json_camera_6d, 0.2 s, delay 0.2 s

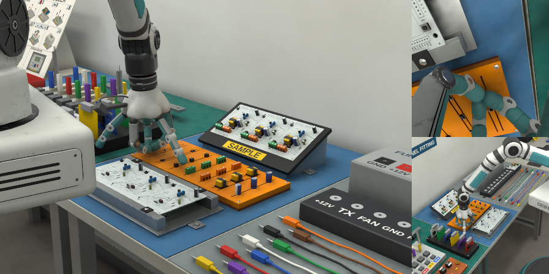R -125 31 1345, 5 93 38, 50 -35 79, 0, tips 0 -7 132, 111 -36 130, 7 7 133, -6 6 133, -112 -36 130. Base. Camera 488, 1 -94 -33
{"arm": {"position": [-0.125, 0.031, 1.345], "rotation": [-0.863, -0.150, 0.482, 0.502, -0.348, 0.792], "gripper": 0.000, "thumb": [0.000, -0.007, 0.132], "index": [0.111, -0.036, 0.130], "middle": [0.007, 0.007, 0.133], "ring": [-0.006, 0.006, 0.133], "little": [-0.112, -0.036, 0.130]}, "base": [0.000, 0.000, 0.000]}

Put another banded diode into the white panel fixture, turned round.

{"arm": {"position": [-0.126, 0.017, 1.340], "rotation": [-0.863, -0.151, 0.482, 0.503, -0.348, 0.792], "gripper": 0.000, "thumb": [0.000, -0.004, 0.130], "index": [0.112, -0.036, 0.129], "middle": [0.003, 0.004, 0.131], "ring": [-0.003, 0.004, 0.131], "little": [-0.111, -0.036, 0.131]}, "base": [0.000, 0.000, 0.000]}
